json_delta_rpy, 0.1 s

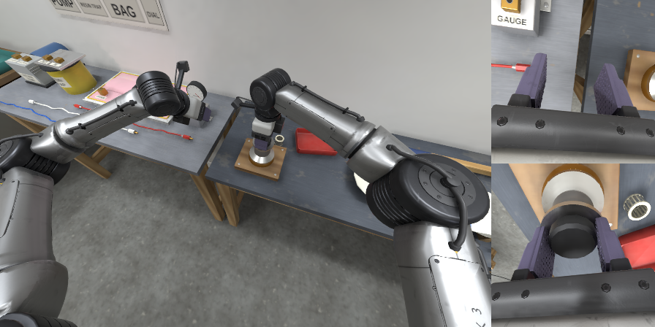R 578 96 119, 0 -1 -100, 100 -3 0, 49. L 576 323 158, 62 -1 -78, -1 -100 1, 56. Base. Head 21 57. Camera 225 25 532, 50 19 -84, 36 -93 0

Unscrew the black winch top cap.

{"right": {"position": {"x": 0.0, "y": -0.1, "z": 0.0}, "rotation": {"roll": 0.5, "pitch": 0.2, "yaw": 11.0}, "grip": 0.41}}
